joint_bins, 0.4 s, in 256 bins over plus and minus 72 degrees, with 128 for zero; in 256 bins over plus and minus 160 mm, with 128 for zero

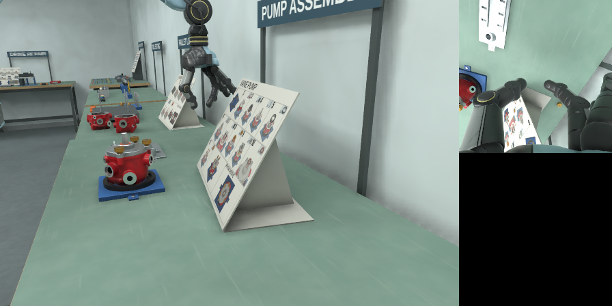R joints -15 36 -21 92 15 54 -21, 772 5 184, 0 0 -100, 98 18 0, 34, tips 0 -30 176, 30 125 157, 0 27 178, -30 124 157. Torso joints 528. Base. Camera 378 -1063 338, 40 87 -28, 91 -42 -2

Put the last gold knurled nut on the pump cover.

141 136 145 115 117 129 68 57 128 128 128 128 128 128 128 128 128 128 128 128 128 128 128 128
